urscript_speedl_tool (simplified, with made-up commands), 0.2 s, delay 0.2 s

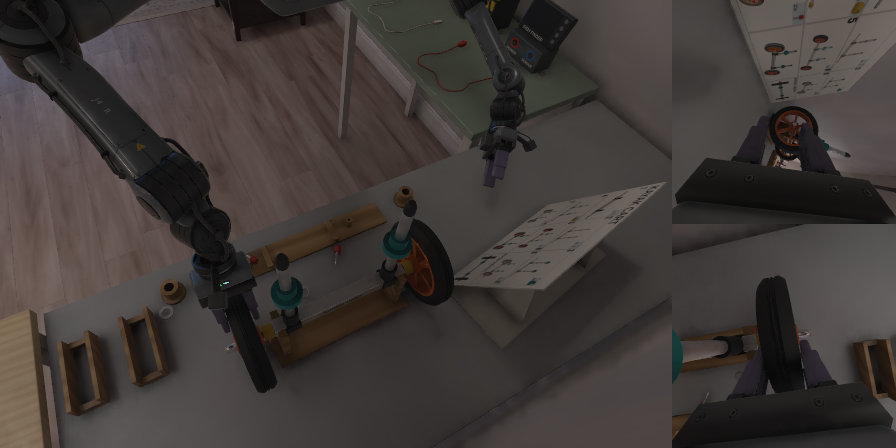R -146 702 241, 18 92 -36, -89 0 -45, 44. L 438 768 639, -27 27 -93, 0 -96 -28, 44. Base. Camera 885, 4 84 54, 100 -4 0

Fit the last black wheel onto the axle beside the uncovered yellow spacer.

right: speedl(in_tool([0.000, 0.000, 0.000, 0.00, 0.00, 0.00]), a=5)
right: rq_move(92)
left: speedl(in_tool([0.000, 0.000, 0.000, 0.00, 0.00, 0.00]), a=5)
left: rq_move(137)
set_base([0.000, 0.000, 0.00])
